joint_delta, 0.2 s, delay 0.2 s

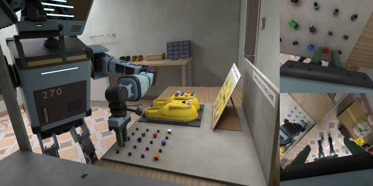R joints 139 26 -72 95 -63 114 -101, 419 -107 407, 0 0 -100, 0 -100 0, 110. L joints 98 29 -85 100 -105 88 -80, 483 102 37, 1 -2 -100, 49 -87 2, 32. Torso joints 426. Base. Camera 1091 -239 440, -77 58 -28, 62 78 -10

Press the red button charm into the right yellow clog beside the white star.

L500502500501500500499468
